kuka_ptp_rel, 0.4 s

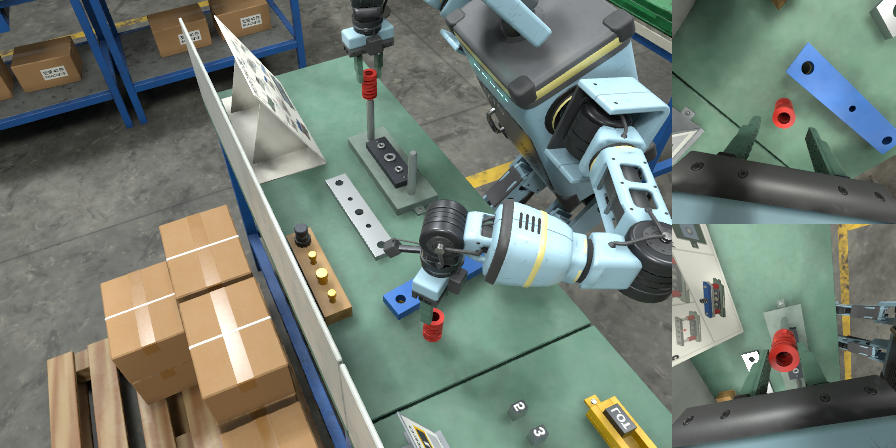R joints 153 43 -98 119 -61 92 -22, 396 -171 1075, 0 0 -100, -99 -11 0, 37. L joints 130 73 -95 105 95 -95 -17, 468 420 960, 0 0 -100, -76 -64 0, 63. Torso joints 384. Base. Camera 744 922 1811, -14 -66 -74, -96 28 -7

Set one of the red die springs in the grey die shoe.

R: PTP_REL {A1 -0.31, A2 0.16, A3 -0.15, A4 0.31, A5 -0.38, A6 -0.27, A7 0.07}
R: GRIP(0.0)
L: PTP_REL {A1 -0.55, A2 -0.02, A3 -0.28, A4 0.05, A5 -0.56, A6 0.58, A7 0.01}
